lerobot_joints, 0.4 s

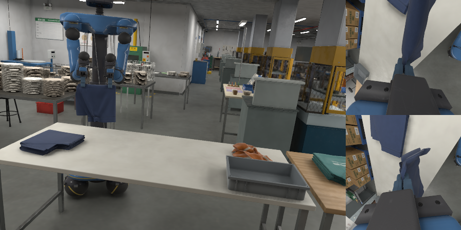R joints -18 17 114 -8 -107 103, 565 -92 350, 44 0 -90, -90 -1 -44, 7. L joints -17 17 114 -8 -107 -77, 565 97 350, 43 0 -90, -90 0 -43, 8. Torso joints 839. Base. Camera 2590 79 687, -94 24 -25, 22 97 8
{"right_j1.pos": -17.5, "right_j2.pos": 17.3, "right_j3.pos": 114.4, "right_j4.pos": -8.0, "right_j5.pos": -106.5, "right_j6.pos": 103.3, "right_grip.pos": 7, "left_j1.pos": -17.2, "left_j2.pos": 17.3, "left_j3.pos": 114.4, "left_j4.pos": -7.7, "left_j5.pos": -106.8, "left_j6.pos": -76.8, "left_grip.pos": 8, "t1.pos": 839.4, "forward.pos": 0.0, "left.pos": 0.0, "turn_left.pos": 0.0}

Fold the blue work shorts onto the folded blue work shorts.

{"right_j1.pos": -17.4, "right_j2.pos": 17.1, "right_j3.pos": 114.8, "right_j4.pos": -7.9, "right_j5.pos": -106.6, "right_j6.pos": 103.1, "right_grip.pos": 7, "left_j1.pos": -17.5, "left_j2.pos": 17.3, "left_j3.pos": 114.7, "left_j4.pos": -7.9, "left_j5.pos": -106.9, "left_j6.pos": -76.6, "left_grip.pos": 5, "t1.pos": 839.5, "forward.pos": -19.2, "left.pos": -58.1, "turn_left.pos": 3.4}
